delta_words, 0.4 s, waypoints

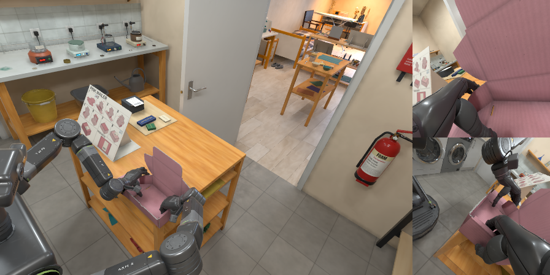R -59 936 621, 0 100 0, -84 0 54, 18, tips 15 38 122, 20 72 125, 4 70 124, -13 68 121, -28 71 109. L -206 920 787, 34 88 32, -12 38 -92, 96, tips 15 11 123, 21 -97 127, 4 -107 125, -13 -107 122, -28 -104 102. Base. Camera 1807, 7 60 79, 99 -11 0

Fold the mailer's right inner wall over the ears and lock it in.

R left 1 away 2 close 15t500509498i501498500m500500500r500500500l500500500 L right 1 down 9 away 2 tipaway 1 close 13t500496501i500501500m500500500r500500500 B500500500
